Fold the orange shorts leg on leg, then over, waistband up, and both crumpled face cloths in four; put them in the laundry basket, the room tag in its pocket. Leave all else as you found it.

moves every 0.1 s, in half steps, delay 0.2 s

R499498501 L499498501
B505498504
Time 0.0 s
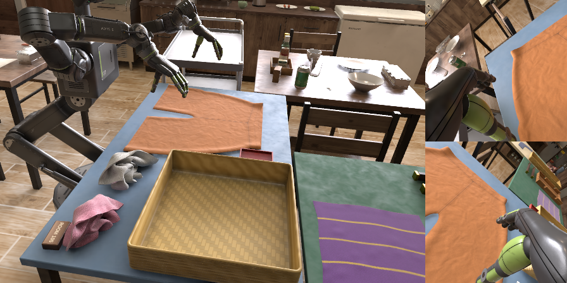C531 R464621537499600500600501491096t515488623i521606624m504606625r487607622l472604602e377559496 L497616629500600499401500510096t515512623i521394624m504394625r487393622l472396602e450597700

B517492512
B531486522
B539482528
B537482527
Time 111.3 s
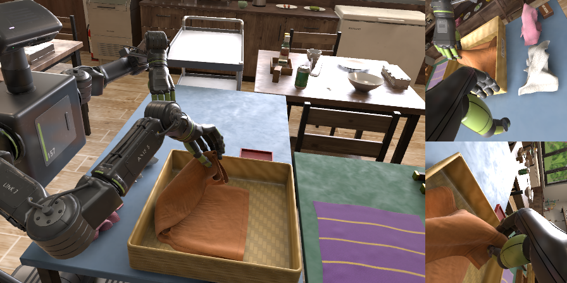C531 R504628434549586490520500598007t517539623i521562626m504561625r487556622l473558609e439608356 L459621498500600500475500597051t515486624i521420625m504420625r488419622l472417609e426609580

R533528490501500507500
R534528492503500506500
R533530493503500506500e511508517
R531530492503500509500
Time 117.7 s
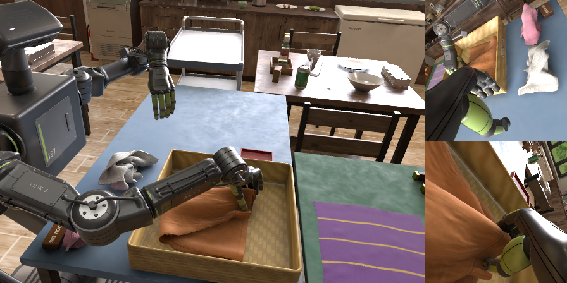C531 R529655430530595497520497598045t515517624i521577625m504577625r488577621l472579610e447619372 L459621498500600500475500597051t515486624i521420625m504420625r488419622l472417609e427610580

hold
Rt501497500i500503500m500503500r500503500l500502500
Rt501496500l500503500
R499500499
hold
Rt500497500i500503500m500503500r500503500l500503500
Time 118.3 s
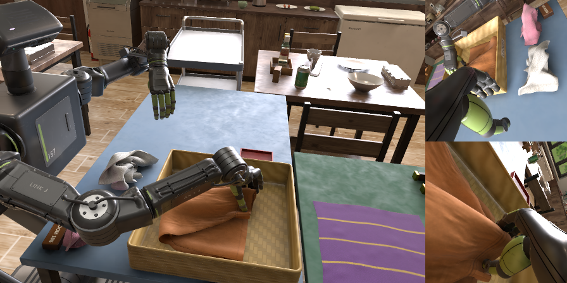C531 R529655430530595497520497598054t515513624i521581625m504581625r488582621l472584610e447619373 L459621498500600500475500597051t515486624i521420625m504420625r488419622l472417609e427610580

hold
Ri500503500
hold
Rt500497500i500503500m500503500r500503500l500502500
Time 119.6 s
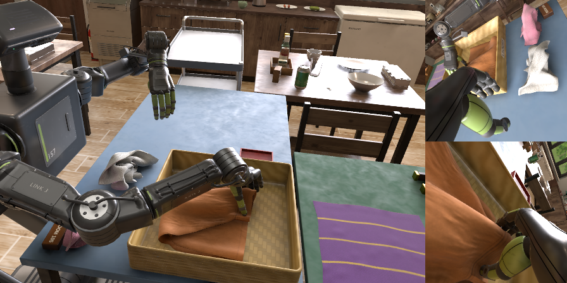C531 R529655430530595497520497598072t515504625i521590625m503590625r488591621l473591608e447619373 L459621498500600500475500597051t515486624i521420625m504420625r488419622l472417609e427610580

Rm500502500
hold
Rt500497500i500503500m500503500r500503500l500503499
hold
hold
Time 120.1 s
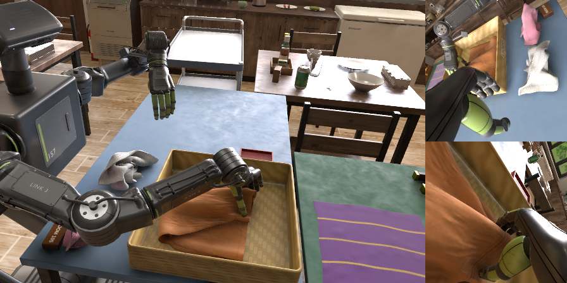C531 R529655430530595497520497598078t515500625i521593626m504594625r488594621l473595607e447619373 L459621498500600500475500597051t515486624i521420625m504420625r488419622l472417609e427610580

Rt500499500
Rt500497500i500503500m500503500r500503500l499503499
R497500497t500497500
hold
hold
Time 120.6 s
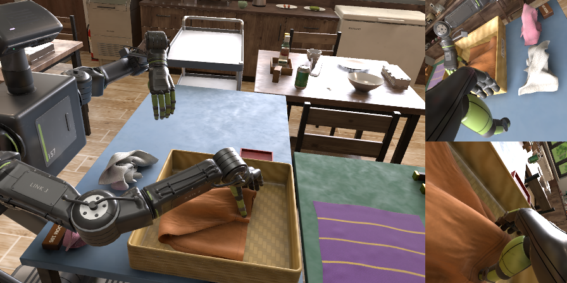C531 R529655430530595497520497598087t515496625i521598626m504598625r488598621l472598606e447619373 L459621498500600500475500597051t515486624i521420625m504420625r488419622l472417609e427610580

Rt500497500i500503500m500503500r500503500l500503499
hold
hold
hold
Rt501497500i499502500m500503500r500503500l500503498
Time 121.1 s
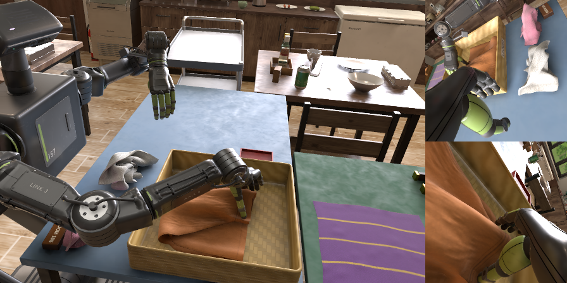C531 R529656430530595497520497598094t515493624i522601625m504601625r488602621l472600605e447619372 L459621498500600500475500597051t515486624i521420625m504420625r488419622l472417609e427610580

hold
R499496499501502501500
R496474499500508503500i500501500
R496448499500516506500
R494430497499520507500
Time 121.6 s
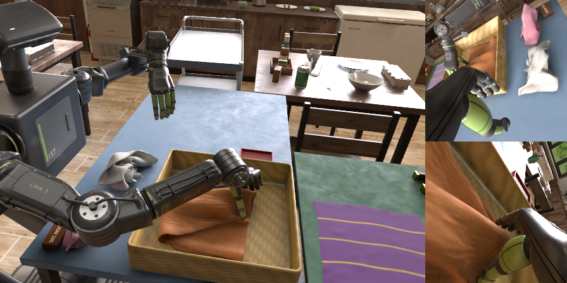C531 R529655430529596497522497598096t515490624i521601626m504604626r487604621l473599605e447618372 L459621497500600500475500597051t515486624i521420625m504420625r488419622l472417609e427610580

R493428499500522508500t499501500i500499500m500499500r500499500l499503499e504448501
R492438497501524507500i500499500
R489452494504526507500t500502501i500499501m500498500r500498500l499501499
R487462493507528507500
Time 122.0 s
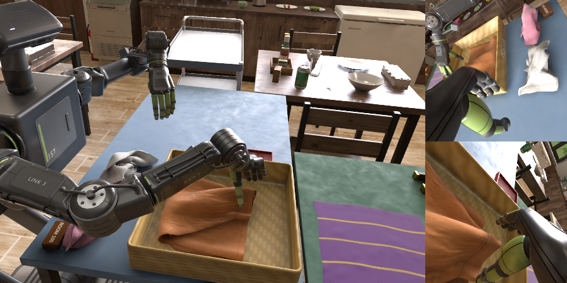C531 R528641429523597492536499593096t515491624i521602625m504603625r487604621l472601604e448609372 L459621498500600500475500597051t515486624i521420625m504420625r488419622l472417609e427610580

R487464493507530507500t500502500i500498500m500498500r500498500l500501500
R485466493507530507500t500505501i500498501m500499500l500500501
R483466491507530507500t500501500i500502499m500498500r500498500
R480470489507530507500t500501501m500499500l500497501
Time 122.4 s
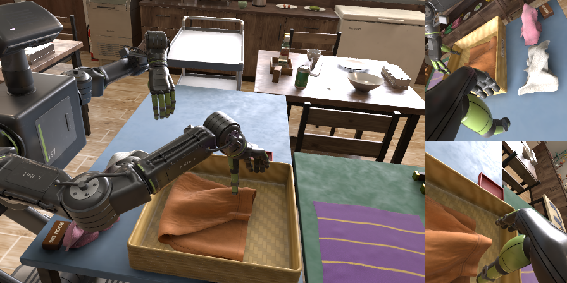C531 R525633428516598492555498583093t515492624i521599626m504601625r488602621l472602603e446605369 L459621497500600500475500597051t515486624i521420625m504420625r488419622l472417609e427610580

R479472487506528506500t500507502i500499500m500497500r500497500l500498501
R476476487507528507500t500501500i500498500m500501500r500498500
R475478488507530507500t500503501i500496501m500499500r500498500l500501500
R473480487507530507500t500495499i500499500m500498500
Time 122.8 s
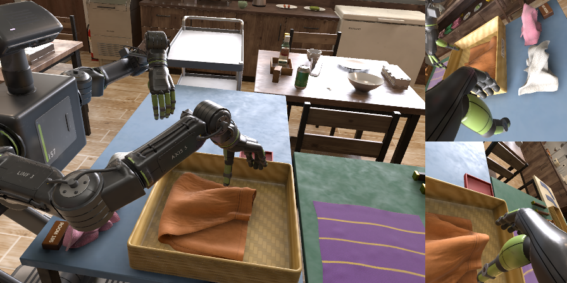C531 R521628426510599494572497569087t515498626i521600626m504599625r488599621l472597606e444601365 L459621497500600500475500597051t515486624i521420625m504420625r488419622l472417609e427610580

R472484486507528507500t500499500m500499500r500498500
R473488484506526506500t500506501i500497500m500498500
R475492486506524506500t500501499i500498499m500498500l500499500
R479496490504518504500
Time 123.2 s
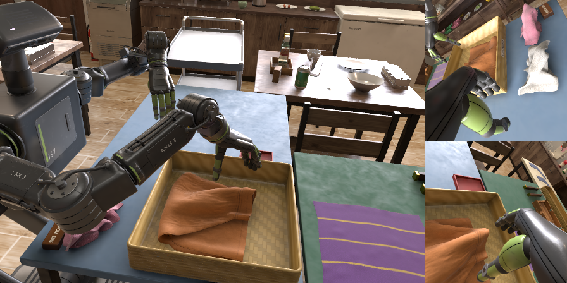C531 R515624424503600498585498552087t515496625i521598626m504598625r488597621l472598606e442599361 L459621498500600500475500597051t515486624i521420625m504420625r488419622l472417609e427610580

R486498494503510503500t500498499e493494490
R493498496501504501500t500502501i500497501m500498500e496490496
Rt500500499i500500501m500499500l500498501e499494499
Rt500500499i500501500
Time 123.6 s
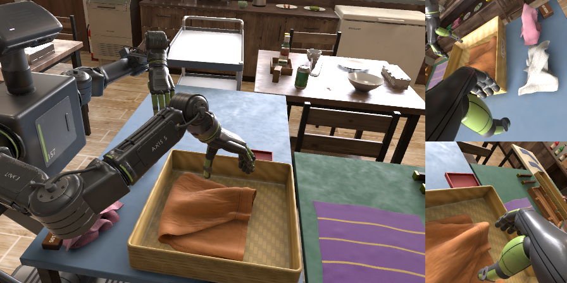C531 R512624422501600500591499542083t515498625i521596625m504596625r488597621l472597606e440598358 L459621498500600500475500597051t515486624i521420625m504420625r488419622l472417609e427610580

hold
hold
hold
R500498500500498500500
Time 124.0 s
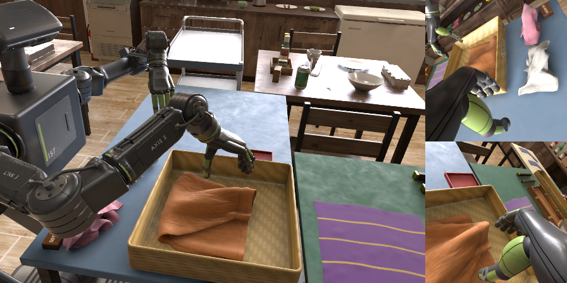C531 R512624422500600500591499542083t515498624i521596625m504595625r488597621l472595607e440598358 L459621497500600500475500597051t515486624i521420625m504420625r488419622l472417609e426610580

R504498501499494499500
R508498503497486497500
R511500506496480496500
R515504507496476496500
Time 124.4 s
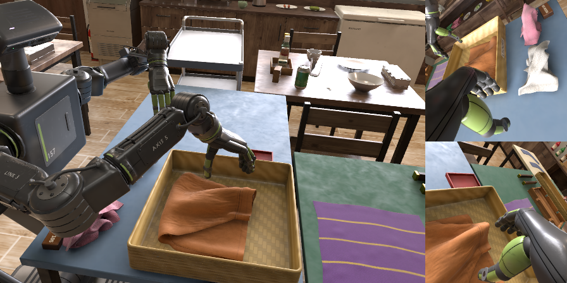C531 R513624422501600499589499546083t515498624i521596625m504595625r488597621l472595607e441598359 L459621498500600500475500597051t515486624i521420625m504420625r488419622l472417609e426610580

R518506507496474493500
R520508509496472493500
R518510507494472494500i500499500r500499500
R517514509493470493500
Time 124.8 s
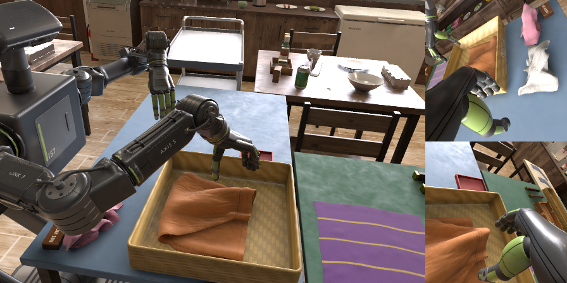C531 R517625424506600497578498562083t515498624i521596625m504595625r488597621l472595607e443600362 L459621498500600500475500597051t515486624i521420625m504420625r488419622l472417609e426610580

R515516507493470493500
R514518506494472494500
R513520507496472493500
R513522507496472493500
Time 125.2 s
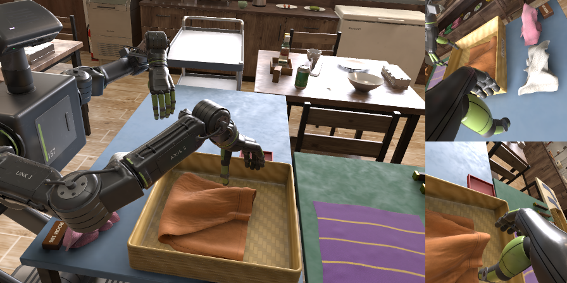C531 R522629426511599494563498578082t515498624i521595625m504595625r488596621l472595607e445603367 L459621498500600500475500597051t515486624i521420625m504420625r488419622l472417609e426610580

R513524507494472494500
R513526507494472494500
R513530507494470494500t500501500i500499500m500499500r500499500l500499501
R511540506494472491500
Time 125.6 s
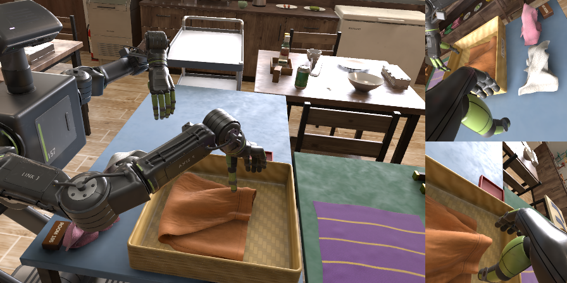C531 R525635428517598493545499589082t515498624i521595625m504595625r488596621l472595607e447607371 L459621497500600500475500597051t515486624i521420625m504420625r488419622l472417609e426610580

R508552506497476491500t500502500m499500500l500501500
R508558503499478493500t500501500m500499500
R506558503497482494500e501530510
R503546503499488496500e500520506
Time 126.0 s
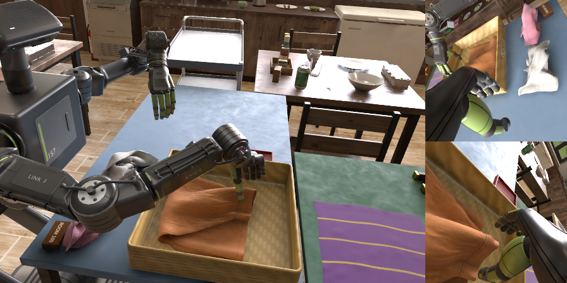C531 R528645429523597494527499596080t515500624i521594625m504595625r488595621l472595607e449613374 L459621497500600500475500597051t515486624i521420625m504420625r488419622l472417609e426610580

R501528501500492497500
R500510500
hold
hold
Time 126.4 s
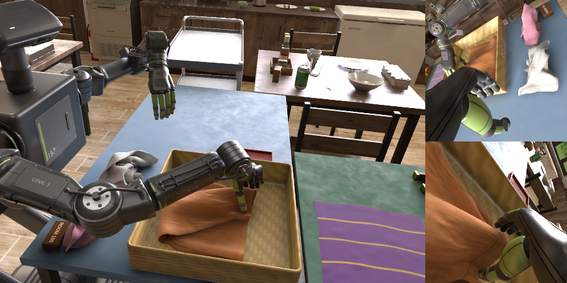C531 R529653430526597495520499598079t515500624i521594625m504594625r488595621l472595607e449616375 L459621497500600500475500597051t515486624i521420625m504420625r488419622l472417609e426609580

R497498497t500501500r500496500l500498501
Rt500506501i500497501m500499500
Rt499502500i500497500m500497500l500498501
Rt500507500i500497500m500498500
Rt500512500i500494500m500497500
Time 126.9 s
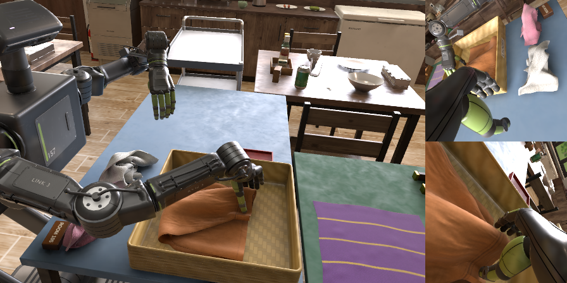C531 R529653430526597495520499598074t515503625i521592626m504593625r488592621l472593608e449616375 L459621498500600500475500597051t515486624i521420625m504420625r488419622l472417609e426610580

Rt500499500i501500500m500499500
Rt500497500i500498500m500497500r500497500l500497501
hold
Rt500502500i500496500m500495500r500495500l500496501
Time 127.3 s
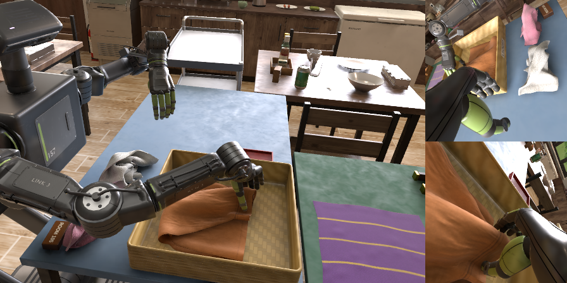C531 R529653430526597495520499598069t515506625i521589626m504591625r488591621l472592608e449616375 L459621498500600500475500597051t515486624i521420625m504420625r488419622l472417609e426610580

Rt500502500i500499500m500499500
Rt500509500i500497500m500499500
Rt500502500i500499500m500499500
Rt500507500i500495500m500496500
